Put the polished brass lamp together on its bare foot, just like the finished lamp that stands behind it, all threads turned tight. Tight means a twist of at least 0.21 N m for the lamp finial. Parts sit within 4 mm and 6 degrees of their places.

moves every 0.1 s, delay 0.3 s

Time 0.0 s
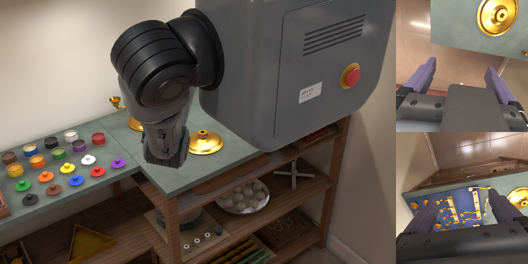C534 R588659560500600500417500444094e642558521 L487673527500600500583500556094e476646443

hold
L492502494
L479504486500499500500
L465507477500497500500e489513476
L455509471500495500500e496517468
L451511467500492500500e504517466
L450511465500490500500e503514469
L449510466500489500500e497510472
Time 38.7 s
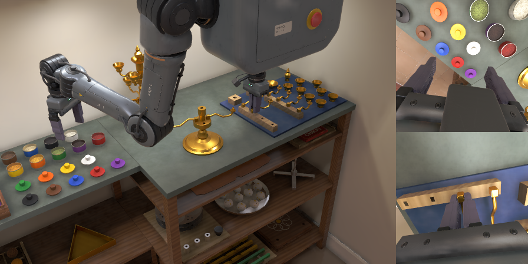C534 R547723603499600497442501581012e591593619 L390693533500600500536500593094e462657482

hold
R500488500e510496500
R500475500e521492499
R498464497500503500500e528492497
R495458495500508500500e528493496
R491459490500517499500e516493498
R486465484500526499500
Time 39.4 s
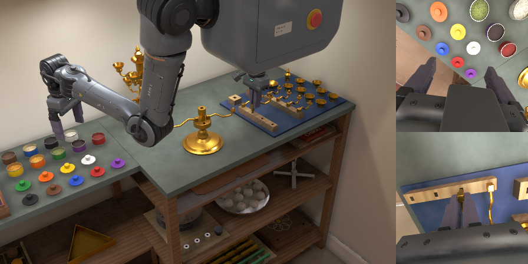C534 R547716603499600497442501582011e595591619 L390693533500600500536499593094e462657482

R479471477500533499500
R475477471500537498500e471499506
R471483466500541498500e459502506
R468489464500543499500e454505504
R467494462500545499500
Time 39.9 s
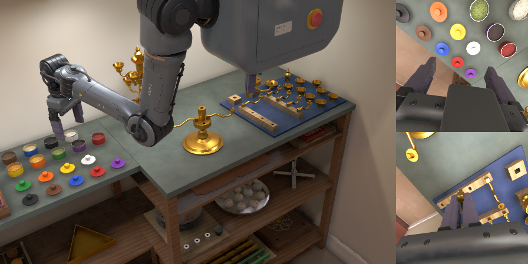C534 R539696594498600498484502599011e601588618 L390693533500600500536500593094e462657482

R466497460500546499500
R464500459500546499500
R463503459500547499500
R463507460501544499500e440512481
R466512467501531499500e442500480
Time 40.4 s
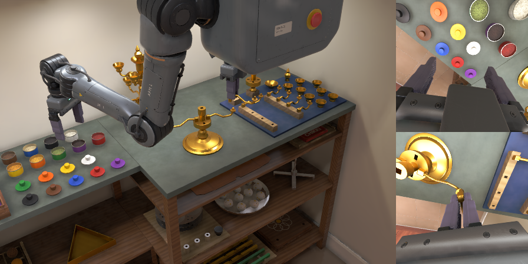C534 R521692573499600499562501579011e575593619 L390693533500600500536500593094e462657482

R472515477500518500500e456497482
R482517490500509500500e476502488
R491515498
R497508501
hold
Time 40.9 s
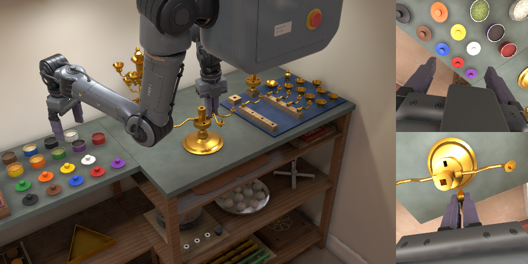C534 R503698556500600500595500531011e546598609 L390693533500600500536500593094e462657482

R500500501
R500500500
R499500500
R498500500
R496500501
R496500501
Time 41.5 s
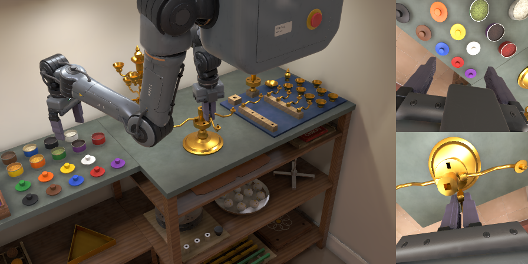C534 R502701556500600500595499530011e543600608 L390693533500600500536500593094e462657482

R496500501500499500500
R495501501
R495501501
R496502501
R498502501
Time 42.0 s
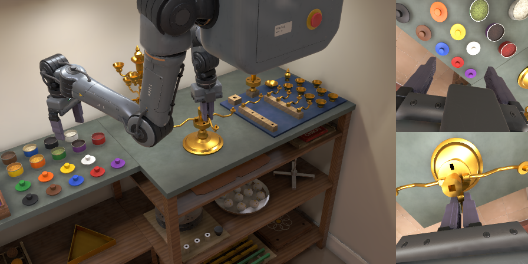C534 R500701557501600500595499531011e542600607 L390693533500600500536500593094e462657482

R499503501
R499503500
R500502500
R500503500
R501504500
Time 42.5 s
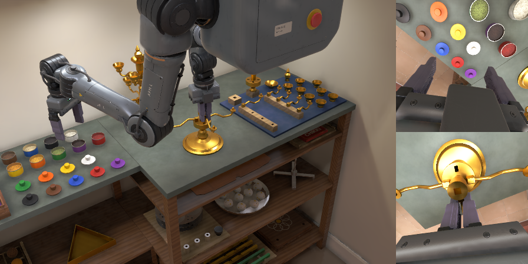C534 R498702557501600500595499531011e541600606 L390693533500600500536500593094e462657482

R500505500
R500505500
R500505499
R500505500
R500504500
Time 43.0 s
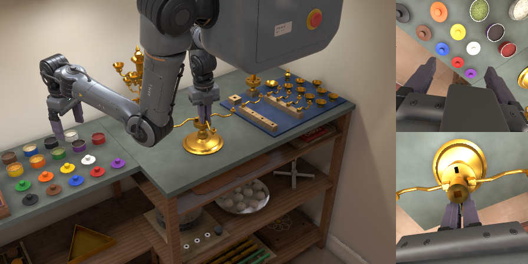C534 R498704557500600500595500531011e542602606 L390693533500600500536500593094e462657482

R501502500
hold
hold
R500500500
hold
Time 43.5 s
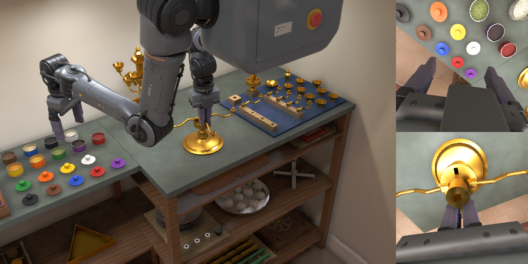C534 R498706557500600500595500531011e542603606 L390693533500600500536500593094e462657482

hold
hold
R500500500500500500510
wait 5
R500499500
R500492499
R501484499
R501480500
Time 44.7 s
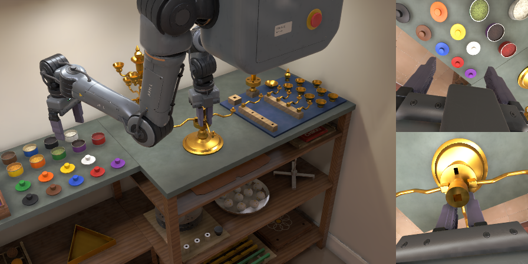C534 R498706557500600500595499531021e542603606 L390693533500600500536500593094e462657482

R502479500500500500506
R503479502
R504480504
R506481507
R509484511e507478509
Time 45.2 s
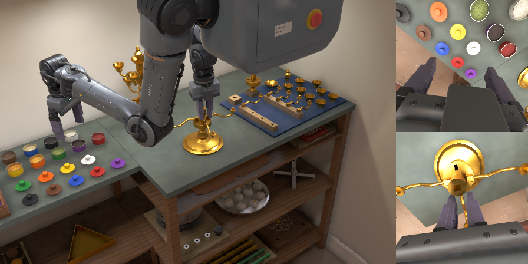C534 R499698557500600500595500531021e542598607 L390693533500600500536500593094e462657482

R514488517500501500500e512472512
R518491525500505500500
R523499532500516500500
R527507537500528501500
R530515541499538501500
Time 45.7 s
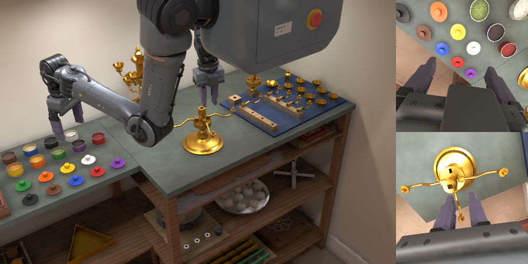C534 R503689562500600500595500531027e546588612 L390693533500600500536499593094e462657482

R531520544499545501500
R531524545499548502500
R530525544499547502500
R530526544499541501500
R528527543500532501500
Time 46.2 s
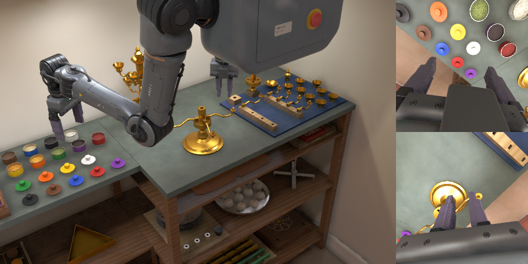C534 R518693583499600500597501474027e573590620 L390693533500600500536499593094e462657482

R527528540500518501500
R524527534500506500500
R516523524
R508518514
R504510505
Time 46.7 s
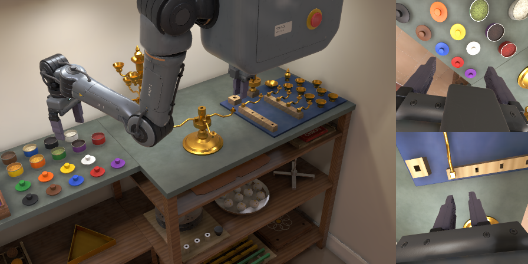C534 R534708607496600500559502420027e597596618 L390693533500600500536499593094e462657482

R501503501
hold
hold
R499507500498500499500
R498515501496500498500
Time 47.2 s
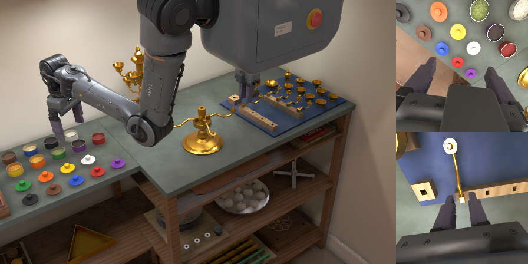C534 R540716614497600500559502419027e599599616 L390693533500600500536500593094e462657482

R498516500e486507500
R499513500
R501507500
hold
hold
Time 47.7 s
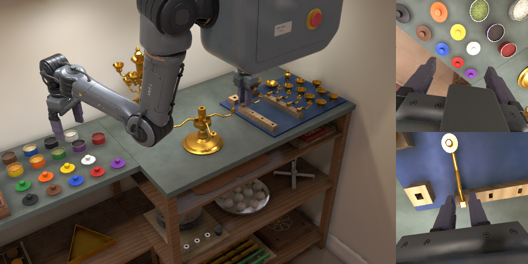C534 R539722614499600496559498419027e595601616 L390693533500600500536500593094e462657482

R500500500500500500473
R500500500
hold
hold
hold
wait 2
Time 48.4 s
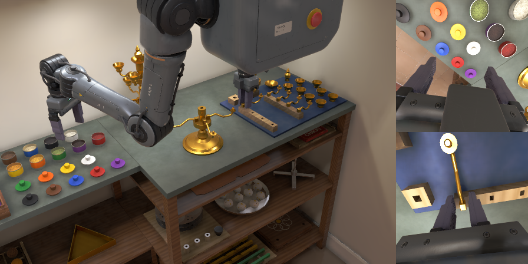C534 R539723614498600497559498419020e594602616 L390693533500600500536500593094e462657482

hold
R500488501
R499477500
R492473495500498500500
R483475486500494499500
R471477476500482500500
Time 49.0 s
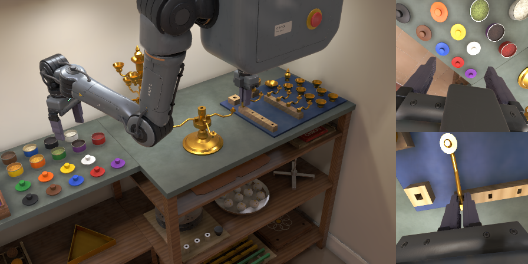C534 R539720614498600497559498419011e595601616 L390693533500600500536500593094e462657482

R462479468501469500500e463491506
R457481465501461500500e452491504
R456483464501458500500e448493500
R456484463501457500500e446493496
R456485463501458500500e443491492
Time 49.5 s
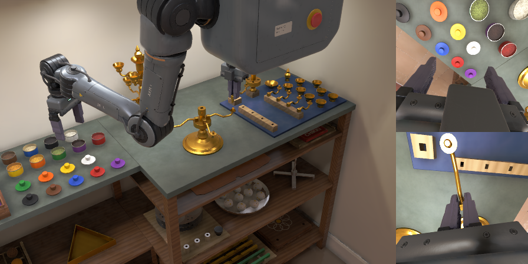C534 R525707602499600497583499444011e587596619 L390693533500600500536500593094e462657482

R456485464501462500500e444490488
R458487465501467500500e447492484
R464492469501479500500
R471499476500491500500
R480507484
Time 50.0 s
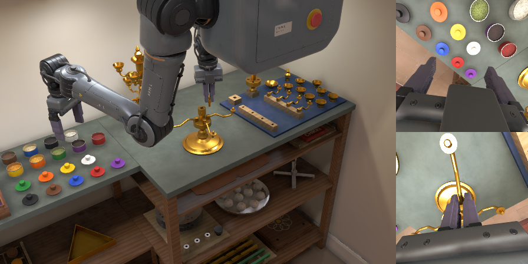C534 R500698583501600499598499518011e557591616 L390693533500600500536500593094e462657482

R487512491500500501500
R494510496
hold
hold
hold
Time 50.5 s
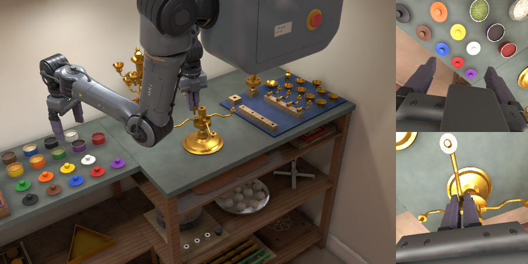C534 R488701573501600500595500532011e541593608 L390693533500600500536500593094e462657482

hold
R502500500
R504500499
R506500499
R506500499
R505500499500501499500
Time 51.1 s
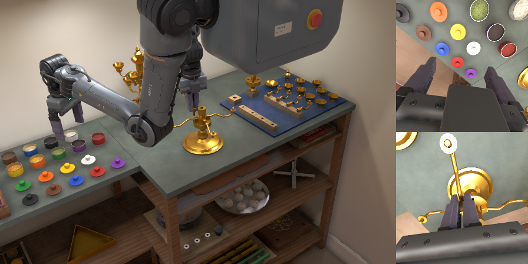C534 R488701573500600500595500531011e541594608 L390693533500600500536500593094e462657482

R505500499
R505500499
R506501499
R505502500
R504502500
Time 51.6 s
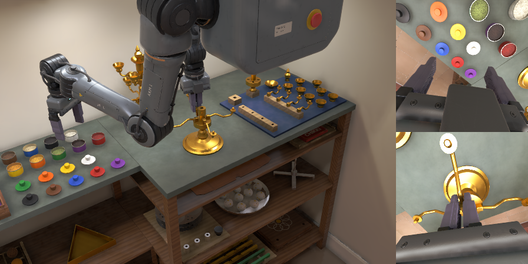C534 R491701572501600500595499531011e542594609 L390693533500600500536500593094e462657482

R503503500
R501503500
R500503500
R499502500
R500504500
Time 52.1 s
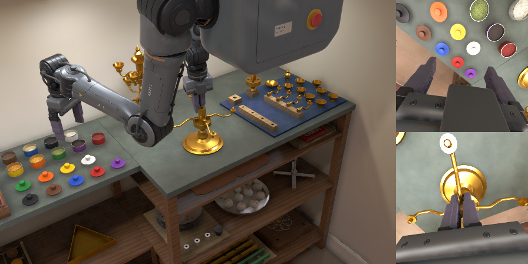C534 R494702572501600500595499531011e544595609 L390693533500600500536500593094e462657482

R500505501
R500505501
R500505501
R500505501
R500504501
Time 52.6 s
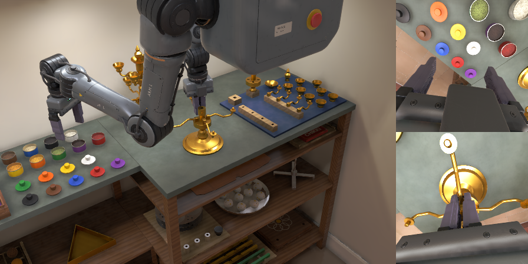C534 R494704572501600500595499531011e543596609 L390693533500600500536500593094e462657482

R500503501
hold
hold
R500500500
hold
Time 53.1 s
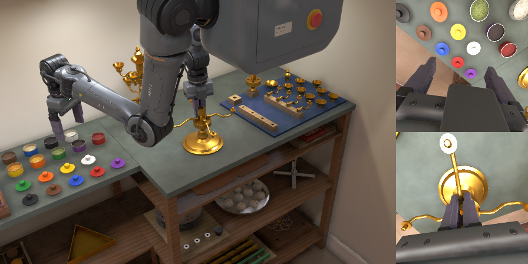C534 R494707572501600500595499531011e543597608 L390693533500600500536500593094e462657482

hold
hold
R500500500500500500510
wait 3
R500497500
R500489500
R503483504500501500500
R511484511
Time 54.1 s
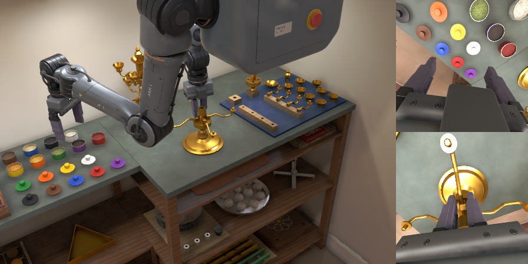C534 R494706572501600500595499531021e543598608 L390693533500600500536500593094e462657482

R522488519500503500534
R533493529500508500500
R540498536500514500500
R543502538500520500500e552494515
R543504537500524500500e552495511
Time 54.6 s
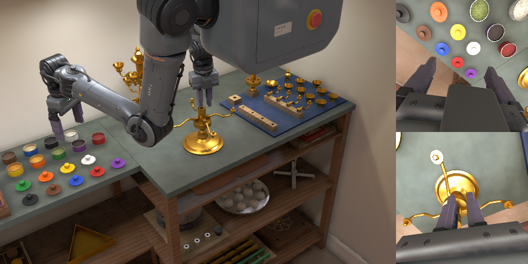C534 R501699578501600500596499527021e550593613 L390693533500600500536499593094e462657482

R543505537500527500500e553497507
R543505538500528500500e552497503
R543505538500528500500
R543506538501528500500
R543506537501528500500
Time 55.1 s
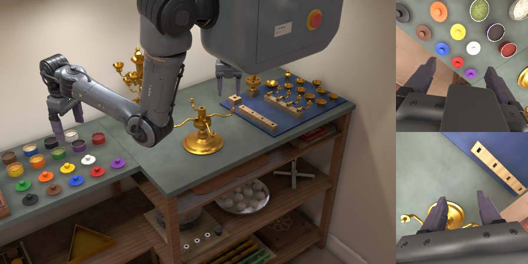C534 R524701598500600499599499484055e578590620 L390693533500600500536499593094e462657482

R543506537500528500500
R542505538500528500500e536496491
R542505538500528500500e530496491
R542505538500528500500e526497491
R543507537500527500500
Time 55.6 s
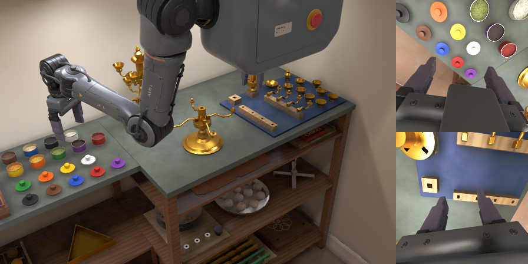C534 R548704619500600500576500435055e605589617 L390693533500600500536499593094e462657482

R543508537501527500500
R542510537501526499500
R540512536500522500500
R536515533500516500500
R531520527500510500500
